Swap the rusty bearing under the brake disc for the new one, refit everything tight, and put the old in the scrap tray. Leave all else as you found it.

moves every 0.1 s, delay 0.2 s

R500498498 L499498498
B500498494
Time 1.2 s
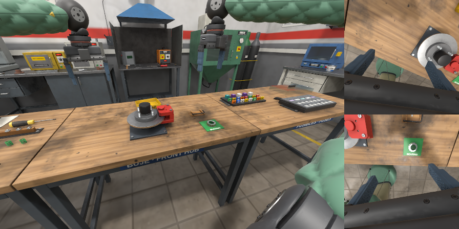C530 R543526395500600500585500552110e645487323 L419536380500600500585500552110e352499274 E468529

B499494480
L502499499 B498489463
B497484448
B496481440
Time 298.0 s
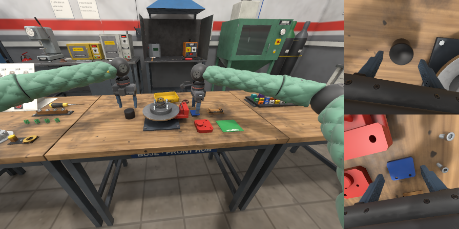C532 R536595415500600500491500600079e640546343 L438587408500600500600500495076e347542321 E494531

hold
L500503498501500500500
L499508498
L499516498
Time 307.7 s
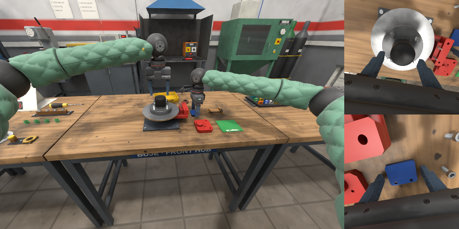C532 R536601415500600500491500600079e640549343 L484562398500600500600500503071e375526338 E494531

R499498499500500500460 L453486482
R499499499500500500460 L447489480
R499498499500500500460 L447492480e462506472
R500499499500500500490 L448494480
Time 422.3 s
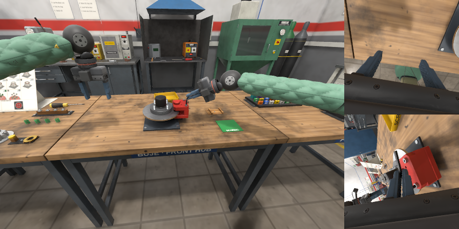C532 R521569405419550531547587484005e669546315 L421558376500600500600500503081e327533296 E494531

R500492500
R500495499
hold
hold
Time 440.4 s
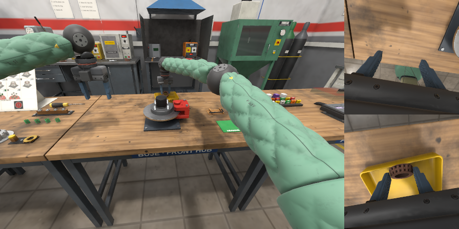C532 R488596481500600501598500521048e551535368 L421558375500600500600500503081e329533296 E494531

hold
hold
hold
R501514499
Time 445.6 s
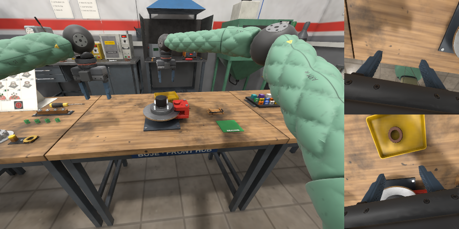C532 R492564452500600500598500521072e580505358 L421559375500600500600500503081e328533295 E494531

hold
hold
hold
hold
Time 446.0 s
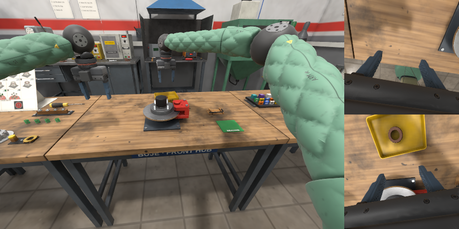C532 R492564452500600500598500521072e580505358 L421559375500600500600500503081e328533295 E494531

done
